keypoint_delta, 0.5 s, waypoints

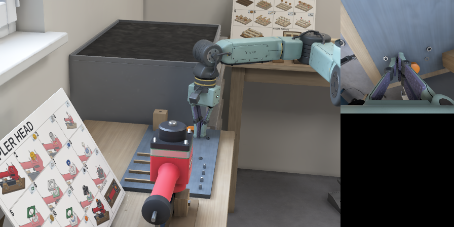R 109 611 1518, -4 100 -1, -89 -3 46, 2. Base. Camera 628, 1 34 94, 100 -3 0

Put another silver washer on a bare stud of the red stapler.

R512502524504500499497500504 B500500500
